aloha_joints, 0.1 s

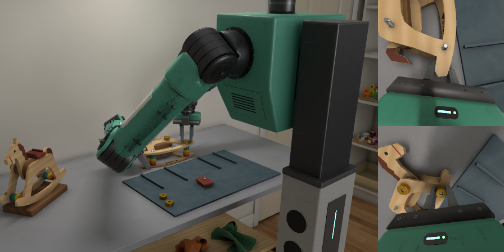R joints 84 24 -117 89 -96 60 117, 583 -104 81, 0 0 -100, -75 -66 0, 27. L joints 36 22 -46 72 73 -79 100, 594 99 17, -16 -53 -83, -96 30 0, 26. Torso joints 721. Base. Camera -684 950 673, 73 -61 -31, -64 -77 2
[0.628, 0.391, -0.811, 1.255, 1.270, -1.379, 1.739, 0.24, 1.464, 0.414, -2.045, 1.550, -1.674, 1.051, 2.036, 0.24, 0.721, 0.000, 0.000, 0.000]

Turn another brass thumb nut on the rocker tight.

[0.629, 0.391, -0.811, 1.255, 1.271, -1.381, 1.739, 0.24, 1.462, 0.410, -2.044, 1.544, -1.671, 1.052, 2.033, 0.38, 0.721, 0.000, 0.000, 0.000]
